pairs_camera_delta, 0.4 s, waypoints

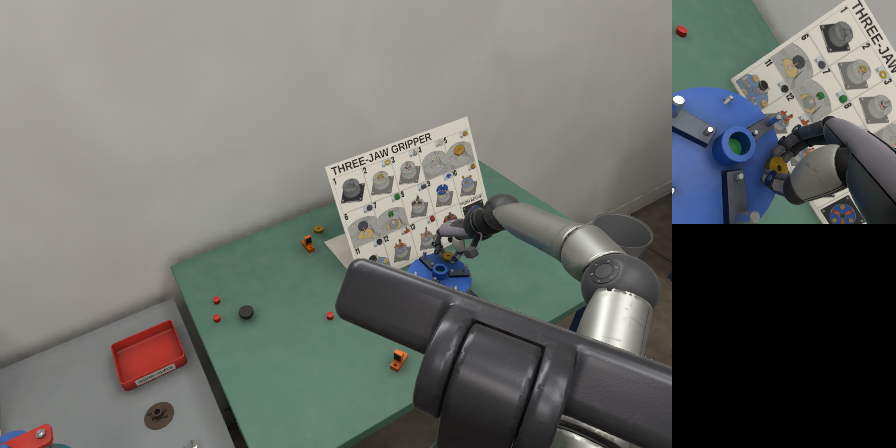R 250 73 1074, 5 76 64, -65 -46 60, 16, tips 14 28 104, 20 55 104, 6 58 105, -8 36 47. Base. Camera 1721, -5 -77 -64

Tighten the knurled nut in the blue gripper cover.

position x=+0 y=+1 z=+2 rotation rx=+0.9 ry=+19.6 rz=+16.1 grip=-15 thumb thumb_x=-1 thumb_y=+24 thumb_z=-10 index index_x=-1 index_y=-4 index_z=-1 middle middle_x=-2 middle_y=-18 middle_z=-7 ring ring_x=+0 ring_y=+0 ring_z=+0 | base forward=+0 left=+0 turn_left=+0.0
